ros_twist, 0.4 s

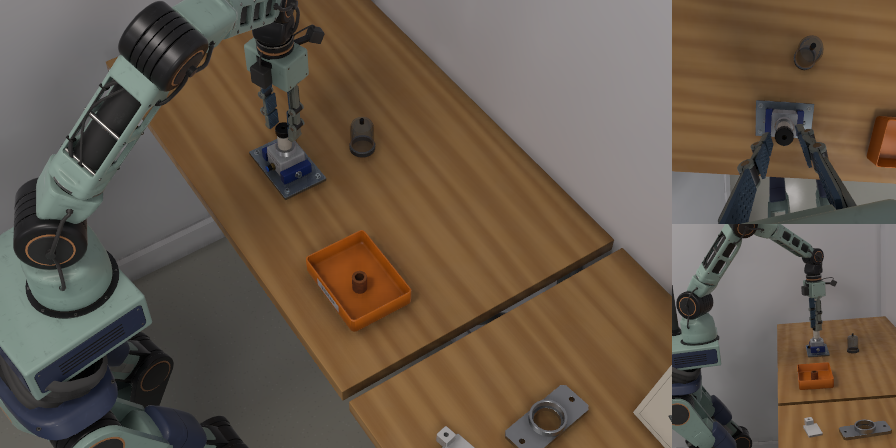R 506 51 120, -1 0 -100, 17 -99 0, 42. Camera -272 -1069 1499, 39 49 -78, 76 -65 -3

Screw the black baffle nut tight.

twist: {linear: {x: 0.000, y: 0.000, z: 0.000}, angular: {x: -0.01, y: 0.00, z: 0.01}}
gripper: {position: 0.000}
